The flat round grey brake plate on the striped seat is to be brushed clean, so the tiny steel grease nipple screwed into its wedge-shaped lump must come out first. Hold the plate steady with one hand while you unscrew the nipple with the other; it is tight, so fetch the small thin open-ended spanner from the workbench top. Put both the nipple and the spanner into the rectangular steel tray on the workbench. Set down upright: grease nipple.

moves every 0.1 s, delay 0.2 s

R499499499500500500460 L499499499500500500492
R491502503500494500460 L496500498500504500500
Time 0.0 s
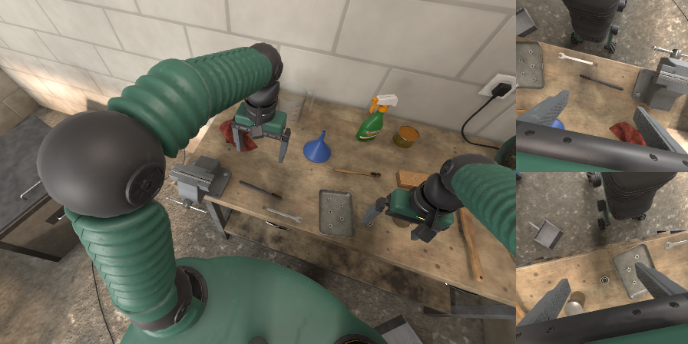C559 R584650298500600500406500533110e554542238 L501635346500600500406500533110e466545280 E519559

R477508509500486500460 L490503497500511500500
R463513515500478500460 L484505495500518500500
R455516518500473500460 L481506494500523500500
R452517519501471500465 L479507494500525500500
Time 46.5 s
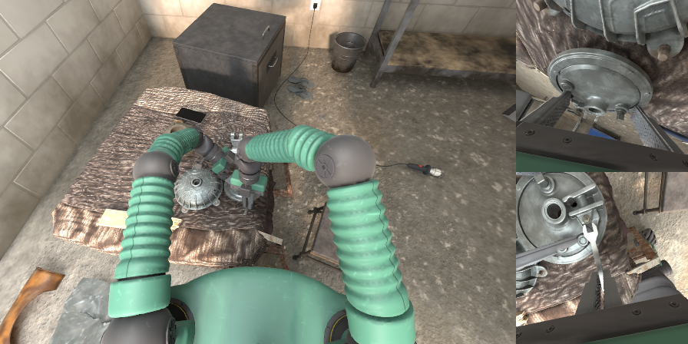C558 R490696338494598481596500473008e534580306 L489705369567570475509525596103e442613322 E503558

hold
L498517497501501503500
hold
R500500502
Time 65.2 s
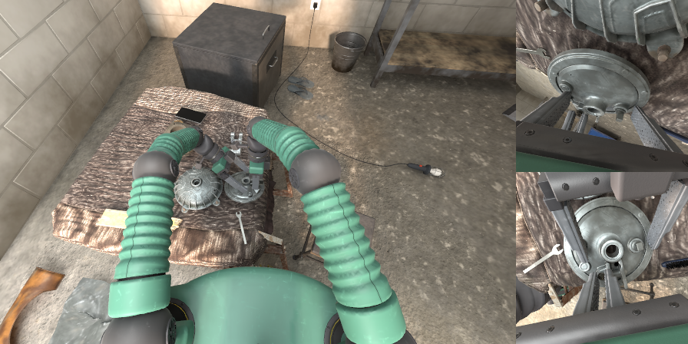C558 R497700360495598480516520597012e526595310 L489705369567570475509526596102e442613322 E503558

R500500500498547490500
R501499500499524495500
hold
R501499500500501500500
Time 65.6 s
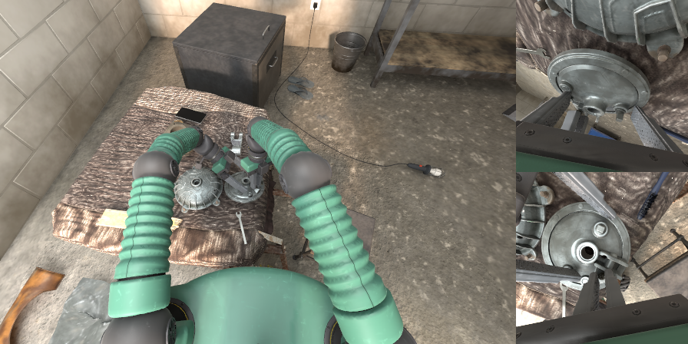C558 R497700360495598480583515553012e521595308 L489705369567570475509526596102e442613322 E503558

hold
hold
R500500500500499500488
hold
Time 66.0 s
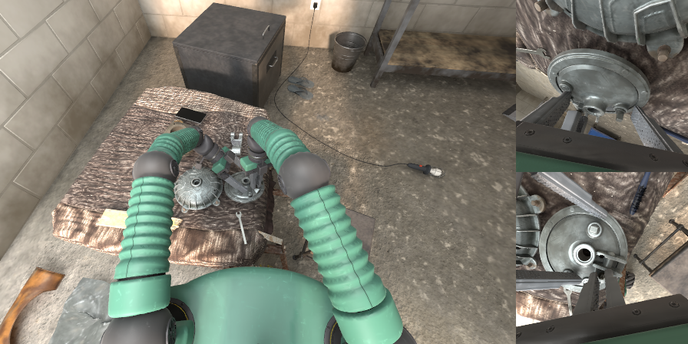C558 R497700360495598481587514547012e521595308 L489705369567570475509526596102e442613322 E503558

hold
hold
R501499500500496501500
R501499500501476505500
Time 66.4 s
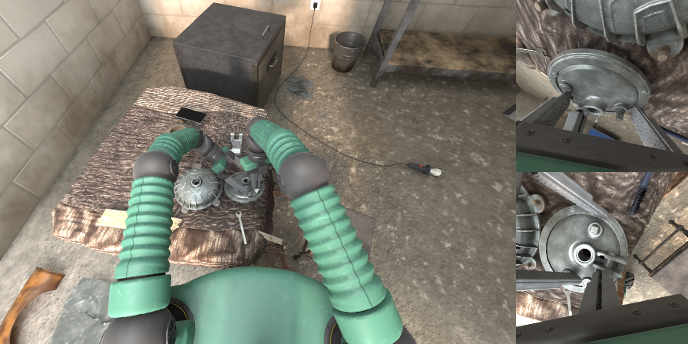C558 R497700360495598481587514548003e521595308 L489705369567570475509526596102e442613322 E503558

R501499500502454509500e512501505
R501499500503442512500
R501499500503440512500
R501499500503440512500
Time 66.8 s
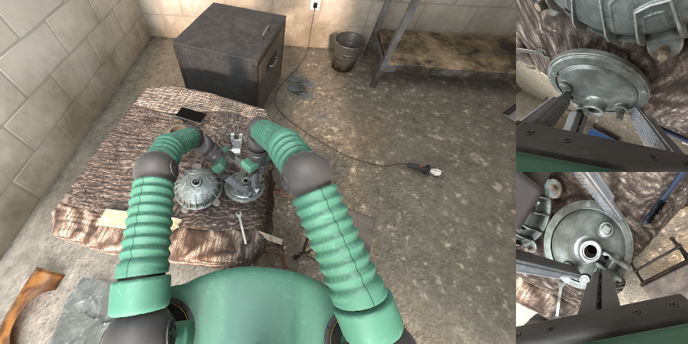C558 R497700360495598480565518574003e523595309 L489705369567570475509526596102e442613322 E503558

R501499500503439512500
R501499500503439513500
R501499500503440512500
R501499500503440512500
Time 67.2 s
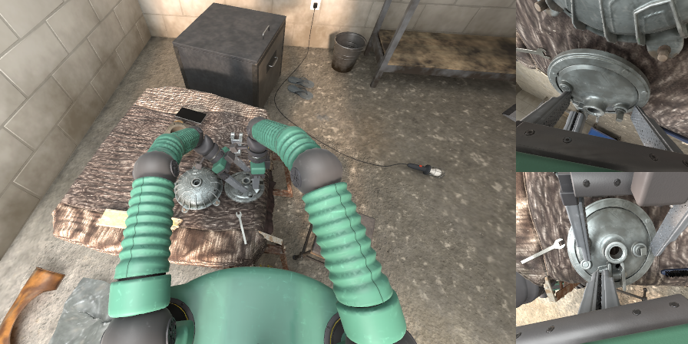C558 R497700360495598481470517594003e529595311 L489705369567570475509526596102e442613322 E503558

R501499500503439512500
R500499500503439512500
R500499500503439512500e513508505
R500499500503440512500
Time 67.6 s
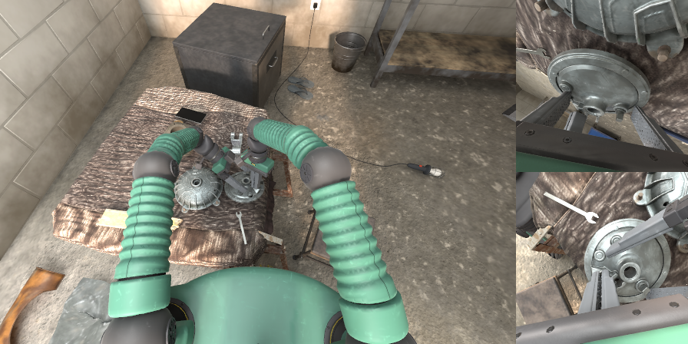C558 R497700360495598481412505546003e532596312 L489705369567570475509526596102e442613322 E503558

R501499500503440512500
R500499500503439512500
R500499500503439512500
R500499500502440512500
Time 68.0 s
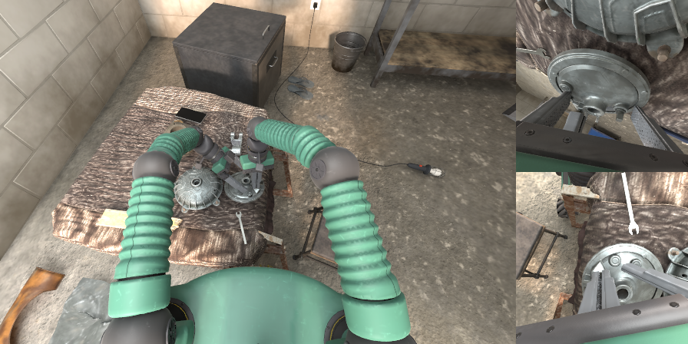C558 R497700360495598481408488462003e537598313 L489705369567570475509526596102e442612322 E503558

R500499500503440513500
R500499500503439513500
R500499500503439512500e509510503
R500499500503439512500
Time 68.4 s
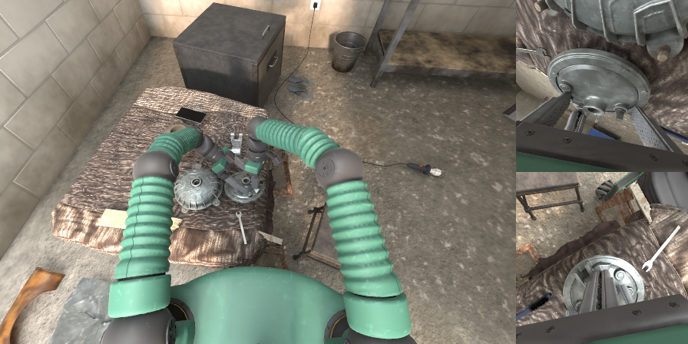C558 R497700360495598480474480406003e541601315 L489705369567570475509526596102e442612322 E503558

R500499500503440513500
R500499500503440513500
R500499500503439512500
R500499500503439512500
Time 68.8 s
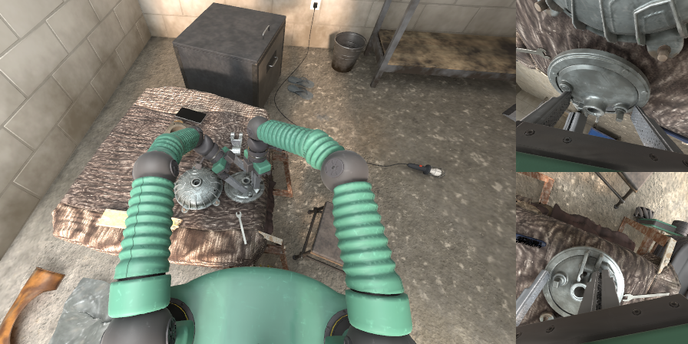C558 R497700360495598480559487421003e545604316 L489705369567570475509526596102e442613322 E503558

R500499500503440513500e509511502
R501499500503440513500
R500499500503443512500
R500499500502464508500
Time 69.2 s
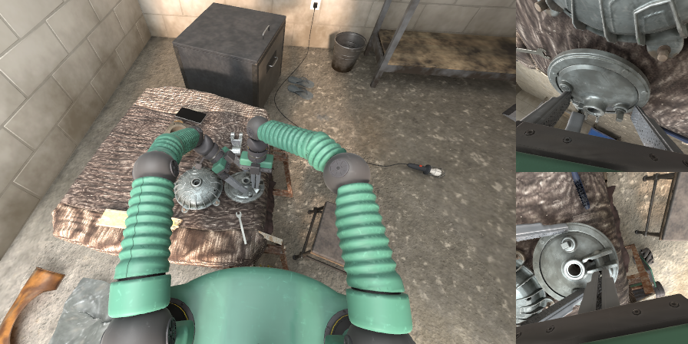C558 R497700360496598480600504496003e547608316 L489705369567570475509526596102e442613322 E503558

R500499500501486503500
hold
hold
R501499500500500500510
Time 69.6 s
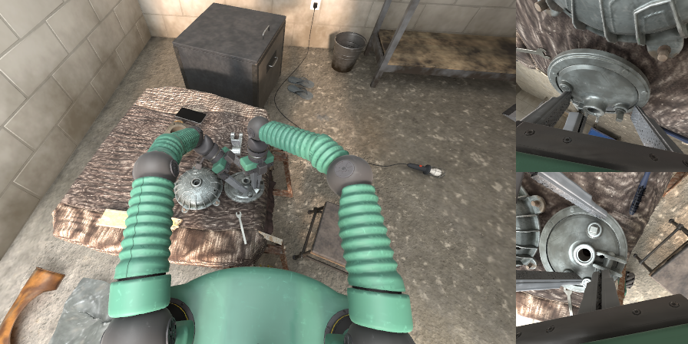C558 R497700360495598480587514548003e549610317 L488705369567570475509526596102e442613322 E503558

R501499500500500500509
hold
hold
R500499500500504500500
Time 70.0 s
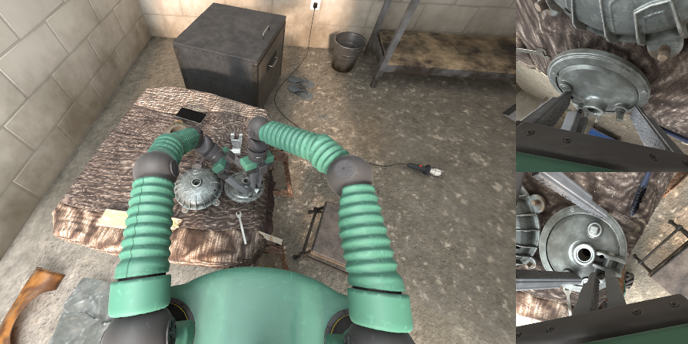C558 R497700360495598480587514548012e549610317 L489705369567570475509526596102e442613322 E503558

R500499500499525496500
R500500500497547491500
R500500500497558488500
R500499500497560488500e494496500
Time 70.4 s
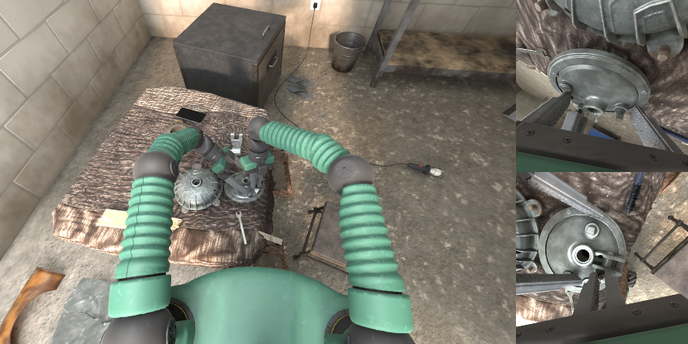C558 R497700360495598481593512535012e549609317 L489705369567570475509526596102e442613322 E503558

R500498500497561488500
R500499500497561488500
R500500500497560488500
R501499499497560488500
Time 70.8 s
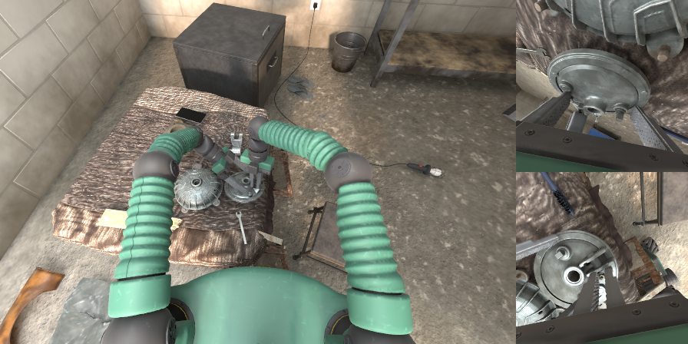C558 R497700360495598481588495452012e547606316 L489705369567570475509526596102e442613322 E503558

R501499499496561488500
R500499500496561488500e492498499
R500500501497560488500
R500499500497560488500
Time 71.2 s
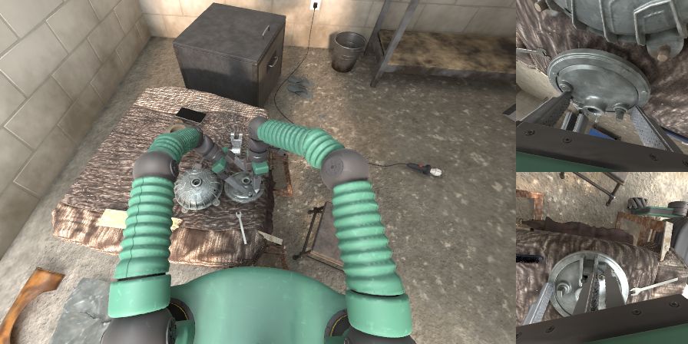C558 R497700360495598480506481402012e542602315 L489705369567570475509526596102e442613322 E503558

R501499499497561488500
R500499499497561488500
R501499500497560488500
R500500500496560488500
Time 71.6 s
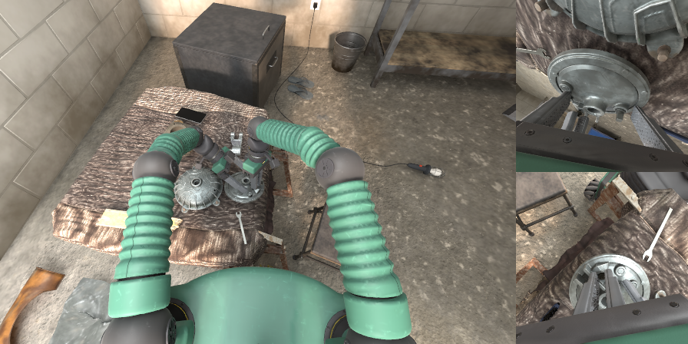C558 R497700360495598481426483435012e538598314 L489705369567570475509526596102e442613322 E503558

R500499501497560488500
R500499500497561488500e492498498
R501499499497561488500
R501500500497560488500
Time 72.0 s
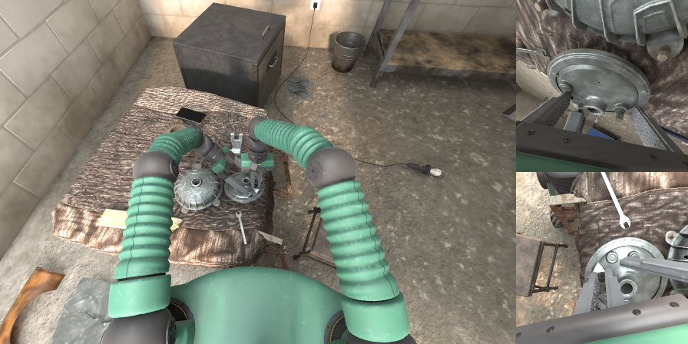C558 R497700360495598481400496505012e534597313 L489705369567570475509526596102e442613322 E503558

R500499500497560488500
R500499500497561488500
R501499500497561488500
R501500500497560488500
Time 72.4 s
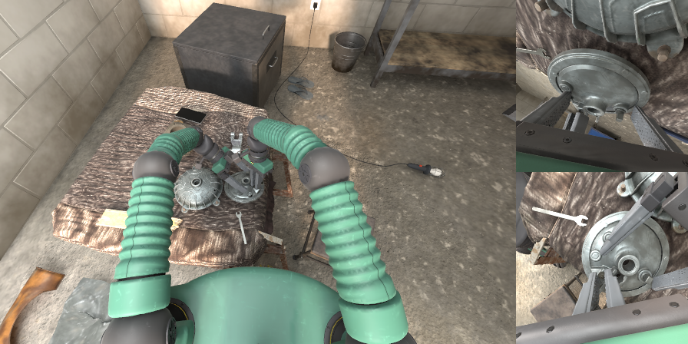C558 R497700360495598480441513580012e530596311 L489705369567570475509526596102e442613322 E503558

R500500500497560488500
R500500500497560488500
R501499500497560488500
R501499500497557489500
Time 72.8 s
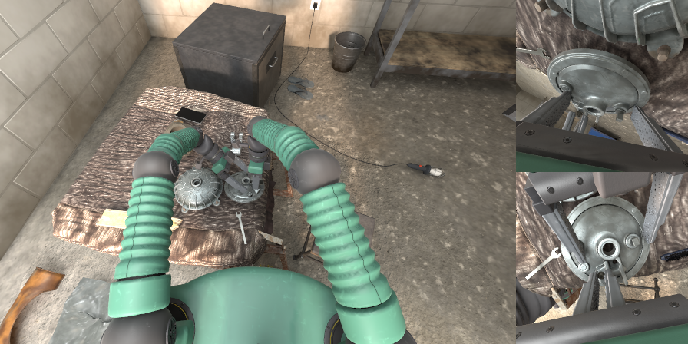C558 R497700360495598480526520594012e525595310 L489705369567570475509526596102e442613322 E503558

R500499499498536493500
R500500499500514497500
R501500500500502499500
hold
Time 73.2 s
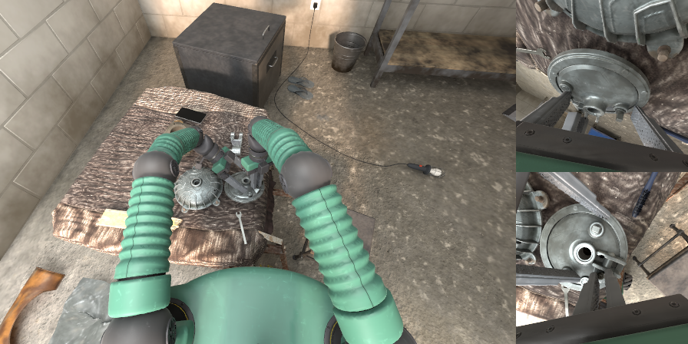C558 R497700360495598480585515550012e521595308 L489705369567570474509526596102e442613322 E503558

R501499500
hold
R500499500500500500488
hold
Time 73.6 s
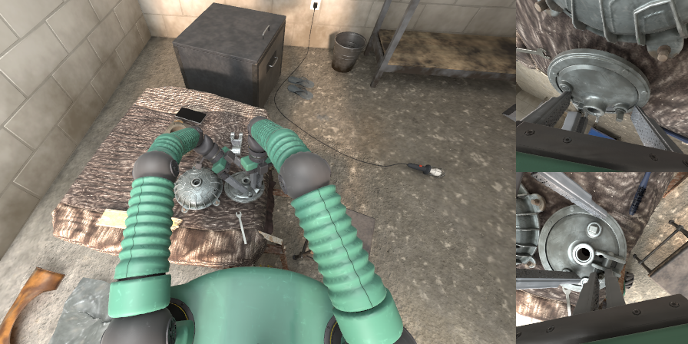C558 R497700360495598480586514549012e521595308 L489705369567570474509526596102e442613322 E503558

hold
hold
R502500501501487503500e507501503
R502500501502464507500
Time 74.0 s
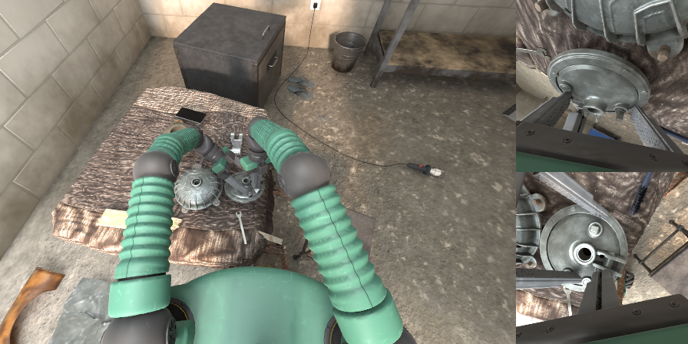C558 R497700360495598480586514549003e521595308 L489705369567570475509526596102e442613322 E503558

R502500501503446511500
R502500501503440512500
R501500500504439512500
R501500500504438512500
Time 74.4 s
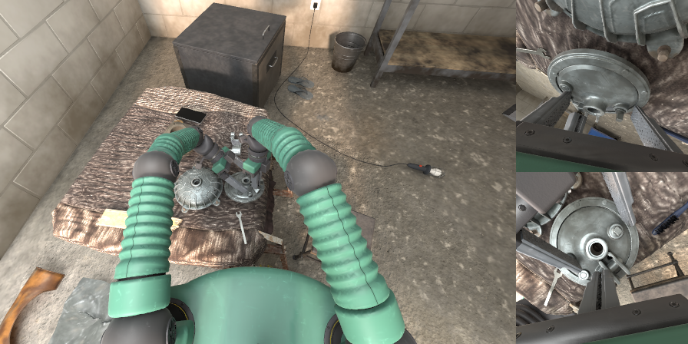C558 R497700360495598480546520586003e524595309 L489705369567570475509526596102e442613322 E503558

R501500500503438513500
R501500500502439512500
R501499500503440512500
R502499500503440512500e515504505
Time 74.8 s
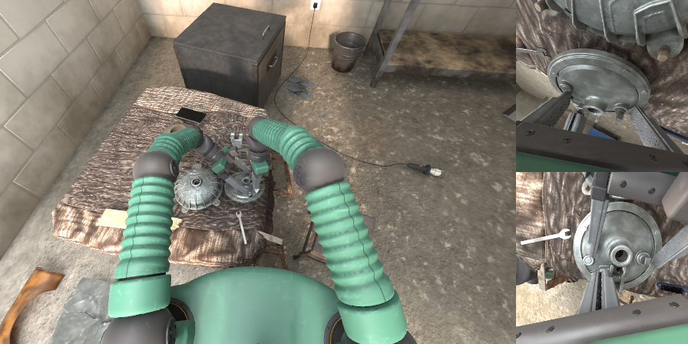C558 R497700360495598481459516590003e529595311 L489705369567570475509526596102e442613322 E503558

R502499500503439512500
R502499500502439512500
R502499500502439512500
R502499500503440512500
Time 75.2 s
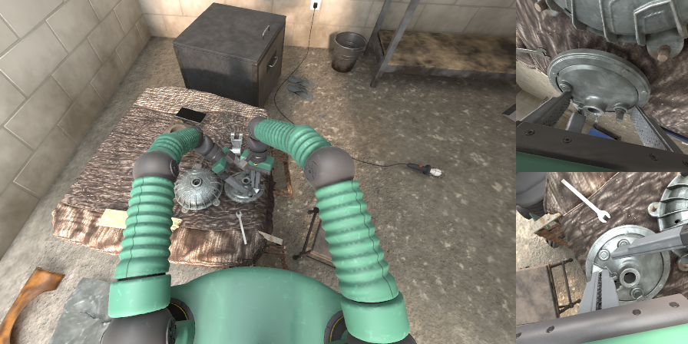C558 R497700360495598481401498514003e535597313 L489705369567570475509526596102e442613322 E503558

R502499500503440512500
R502499500503439512500
R502499500503439512500
R502499500503440512500e512508502
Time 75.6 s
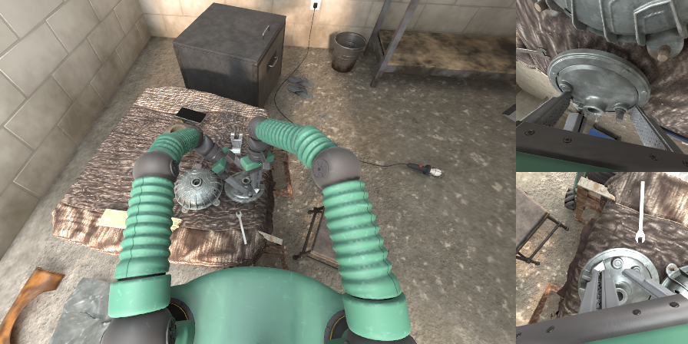C558 R497700360495598480420484442003e538599314 L489705369567570475509526596102e442613322 E503558

R502499500503440512500
R502499500503439512500
R502499500504439512500
R502499500504439512500
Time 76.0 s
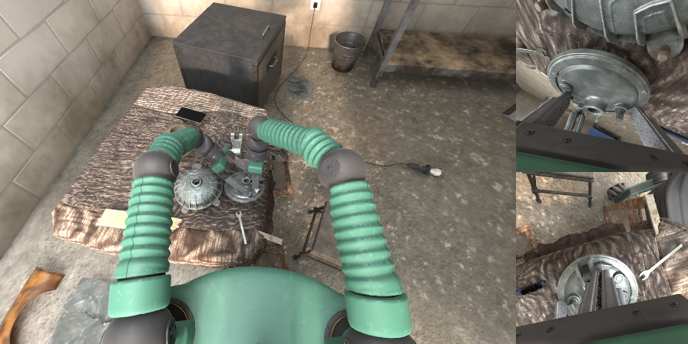C558 R497700360495598480497480402003e542602315 L489705369567570475509526596102e442612322 E503558

R502499500503440512500
R502499500503440512500e508511503
R502499501503439512500
R502499501503439512500
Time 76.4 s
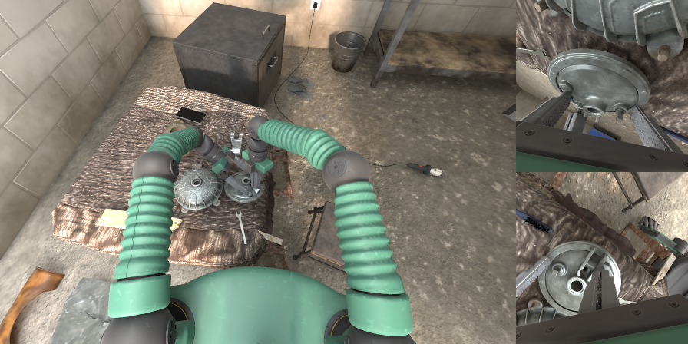C558 R497700360495598480576491436003e545604316 L489705369567570475509526596102e442612322 E503558

R502499501504440512500
R502499501504440512500
R502499501503452510500
R502499501501476505500
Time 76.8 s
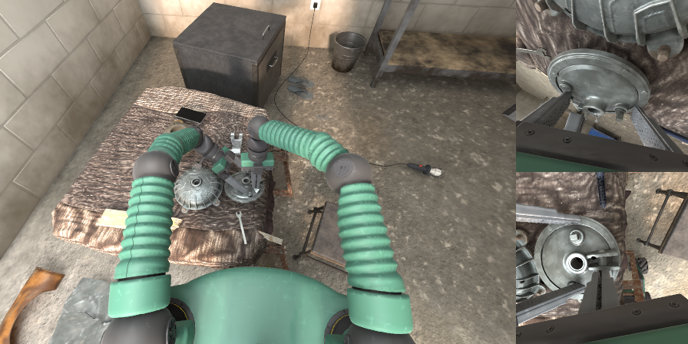C558 R497699360495598480598509518003e548608316 L489705369567570475509526596102e442612322 E503558

hold
hold
R501499500500500500500
hold
hold
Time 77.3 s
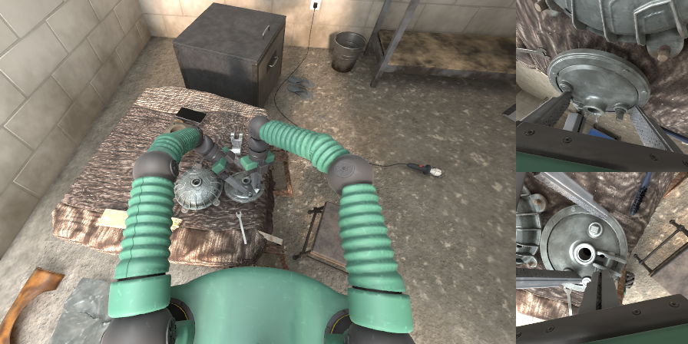C558 R497699360495598480586515549003e549609317 L489705369567570475509526596102e442613322 E503558

hold
R500499500500500500500
hold
hold
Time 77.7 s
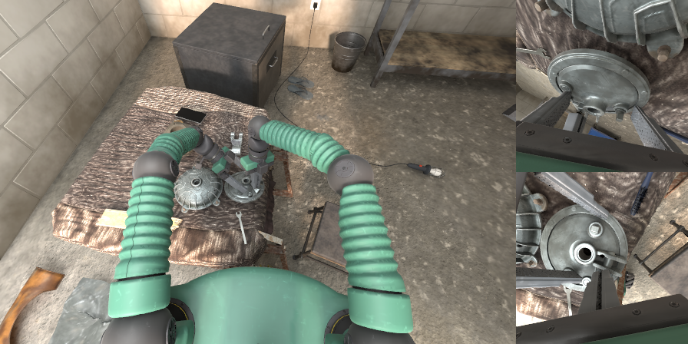C558 R497699360495598480586515549003e549609317 L489705369567570475509526596102e442612322 E503558

hold
R501499500500500500510
R501499500500500500509
hold
R500500500499516497500
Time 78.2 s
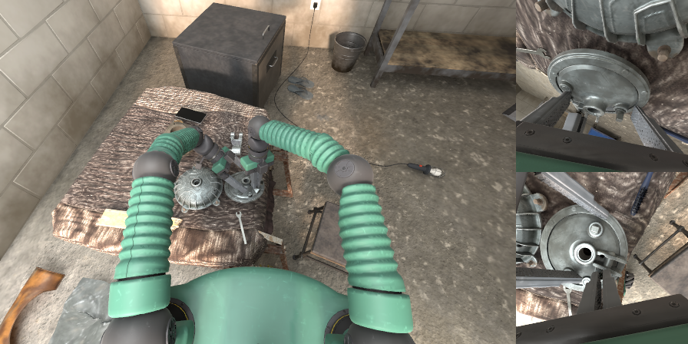C558 R497699360495598480586515549013e549609317 L489705369567570475509526596102e442612322 E503558

R500500500498540492500
R500499500498556488500
R500499500497560488500
R501499500497560488500
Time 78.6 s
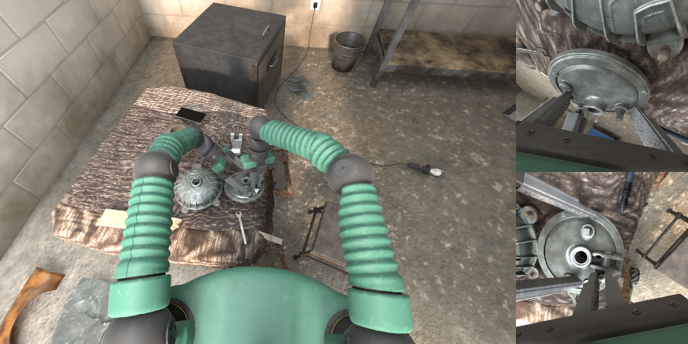C558 R497700360495598480596510525012e548608316 L489705369567570475509526596102e442612322 E503558

R501500500497561488500e494496500
R500499500497561488500
R500499500497561488500
R500499500496560488500
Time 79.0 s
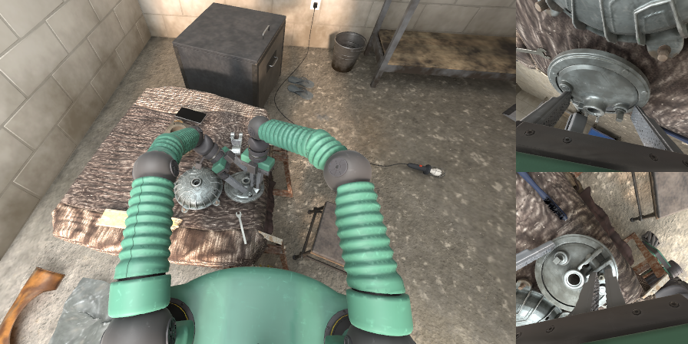C558 R497700360495598481574491433012e545603316 L489705369567570475509526596102e442613322 E503558

R500500500496560488500
R500499500497561488500
R500499500497561488500
R501499500497560488500e492496498
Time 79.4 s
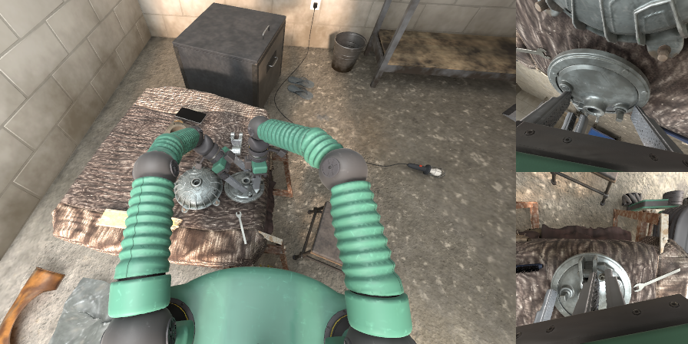C558 R497700360495598480505481402012e542601315 L489705369567570475509526596102e442613322 E503558

R501499500496560488500
R500499499496561488500
R500499500497561488500
R500499500497560488500
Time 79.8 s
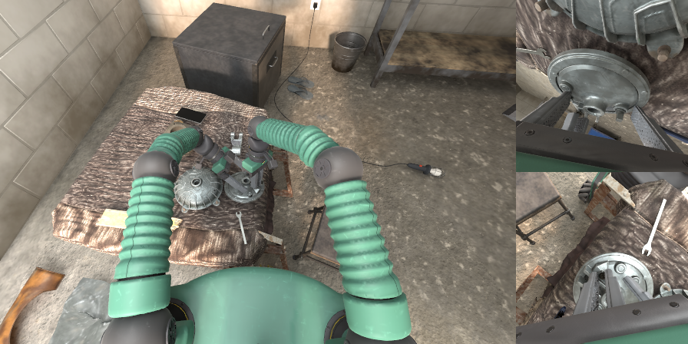C558 R497700360495598481425483435012e538599314 L489705369567570475509526596102e442613322 E503558

R500500500497560488500
R500500500497561488500
R500499500497561488500
R501499500497561488500e492499498
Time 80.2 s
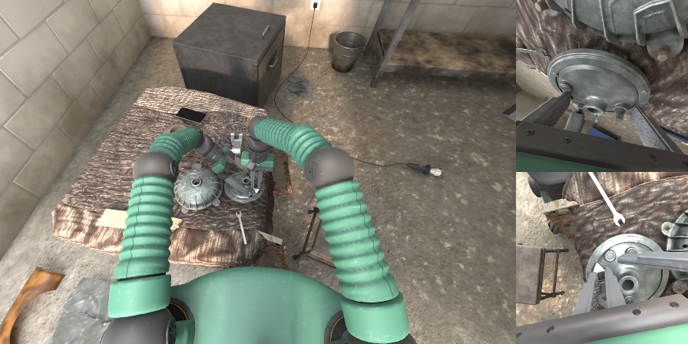C558 R497700360495598481402498518012e533596312 L489705369567570475509526596102e442613322 E503558

R501499500497560488500
R500500499497560488500
R500500500497561488500
R500499500497561488500
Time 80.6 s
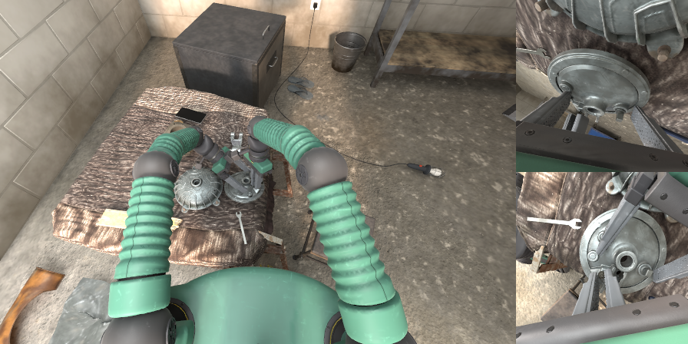C558 R497700360495598481452515587012e529595311 L489705369567570475509526596102e442613322 E503558

R501499500497560488500
R500499500497560488500
R500500500497560488500
R500500500498546491500
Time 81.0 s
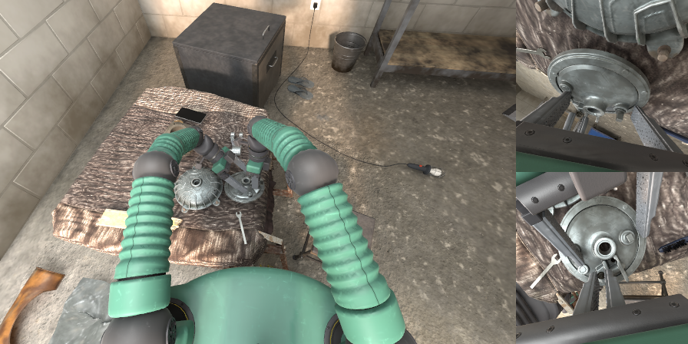C558 R497700360495598480549519585012e523595309 L489705369567570475509526596102e442613322 E503558

R501500499499522496500
R501499500
hold
hold
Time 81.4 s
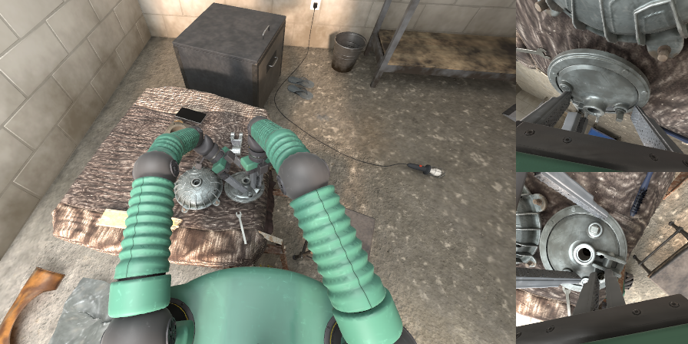C558 R497700360495598481586514549012e521595308 L489705369567570475509526596102e442613322 E503558

R500499500500500500488
hold
hold
hold
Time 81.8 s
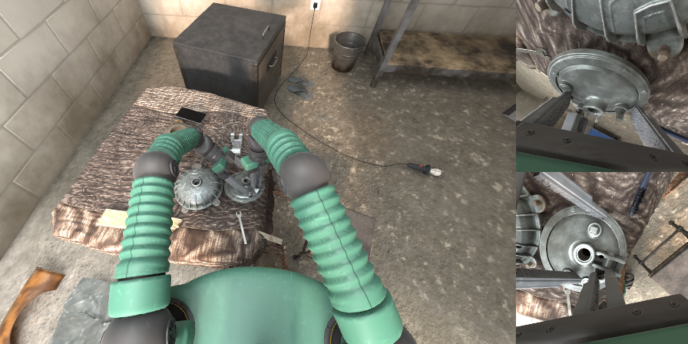C558 R497700360495598481586514548007e521595308 L489705369567570475509526596102e442613322 E503558

R502500500500494501500
R502500500501473505500
R502500500503452509500
R502500500503441511500
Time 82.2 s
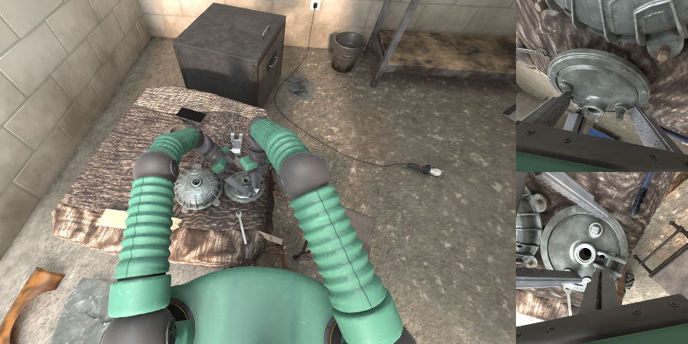C558 R497700360495598480585515551003e521595308 L489705369567570475509526596102e442613322 E503558

R502500500503439512500
R502500500503439512500e516502506
R502500500503439512500
R502500500503439512500
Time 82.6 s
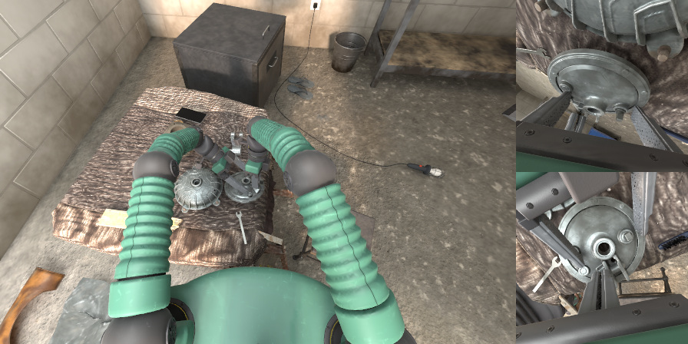C558 R497700360495598480523520595003e524595309 L489705369567570475509526596102e442613322 E503558

R502500500503439512500
R502500500503439512500
R502499500502439512500
R502499500503438512500
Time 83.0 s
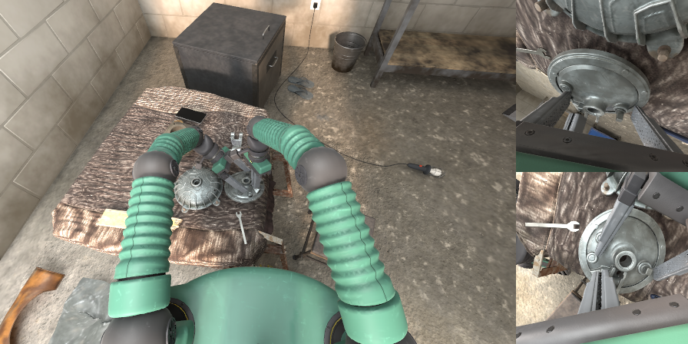C558 R497699360495598481430510571003e531595311 L489705369567570475509526596102e442613322 E503558

R502499500503438512500
R502499500503439512500
R502499500503439512500
R502499500503439512500
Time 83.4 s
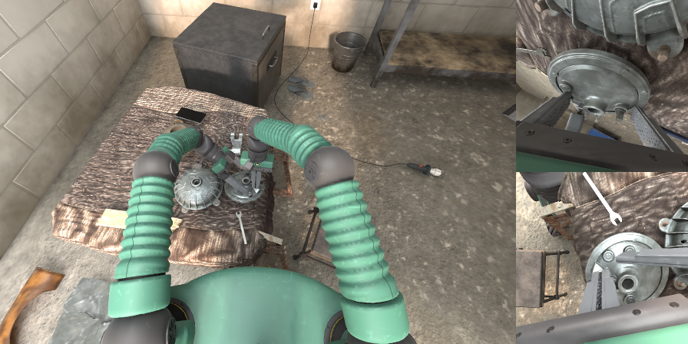C558 R497699360495598481400495501003e534596312 L489705369567570475509526596102e442613322 E503558

R502499500503439512500
R502499500503439512500e512510505
R502499500503439512500
R502499500503439512500
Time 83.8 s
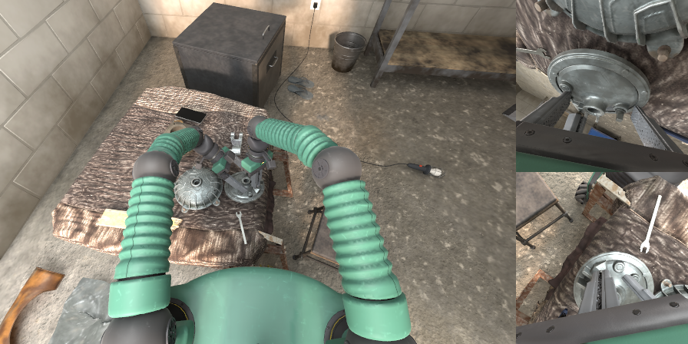C558 R497699360495598481437482424003e539598314 L489705369567570475509526596102e442612322 E503558

R502499500503439512500
R502499500503439512500
R502499500503439512500
R502499500503439512500
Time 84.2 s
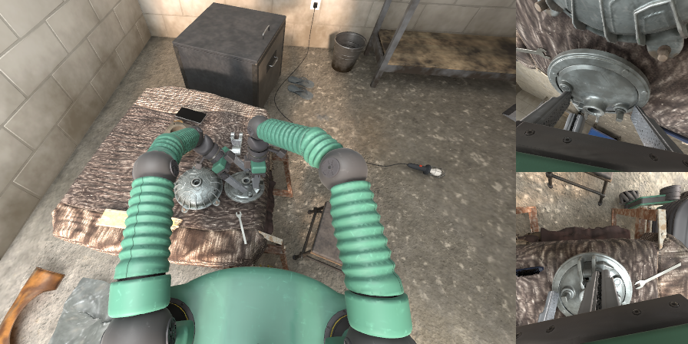C558 R497699360495598480521482404003e543602315 L489705369567570475509526596102e442612322 E503558

R502499500503439512500e509512503
R502499500504438512500
R502499500503439513500
R502499500503439513500
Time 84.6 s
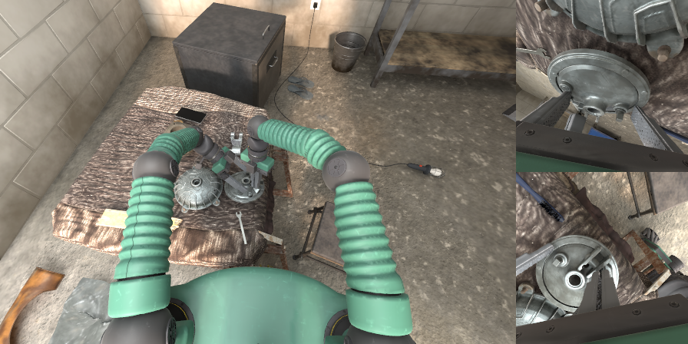C558 R497699360495598480590495456003e546605316 L489705369567570475509526596102e442612322 E503558

R502499500503445511500
R502499500502466507500
R502499500500487502500
R502499500500497500500
